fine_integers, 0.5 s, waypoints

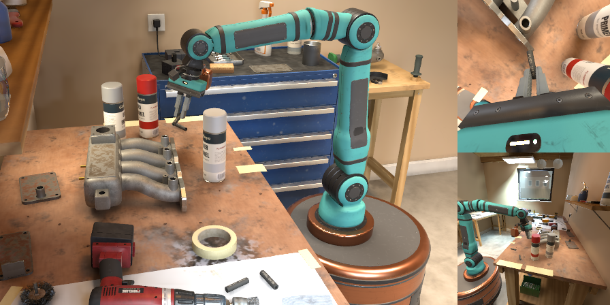R 694 102 998, 25 5 -97, 86 -48 19, 10. Base. Camera 819 1645 1614, -16 -88 -44, -99 17 2
69401,10249,99799,26068,15556,3635,1050,0,0,0

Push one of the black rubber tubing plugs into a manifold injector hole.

73847,21136,102775,19986,19334,-322,0,-2,2,1
